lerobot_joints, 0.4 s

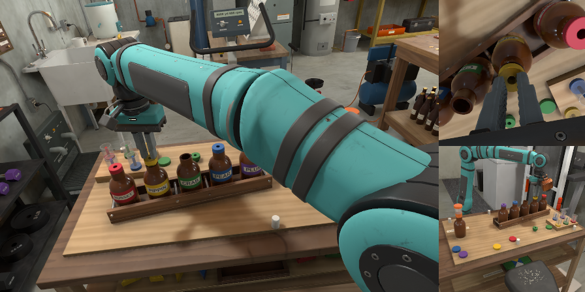R joints -50 4 87 0 89 51, 473 489 180, 0 -1 -100, 1 100 -1, 13. Camera -32 201 553, 81 18 -56, 15 -98 -8
{"j1.pos": -50.0, "j2.pos": 4.2, "j3.pos": 86.7, "j4.pos": -0.2, "j5.pos": 89.1, "j6.pos": 50.6, "grip.pos": 12}

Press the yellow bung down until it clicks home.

{"j1.pos": -50.0, "j2.pos": 4.2, "j3.pos": 88.4, "j4.pos": -0.2, "j5.pos": 87.5, "j6.pos": 50.6, "grip.pos": 12}
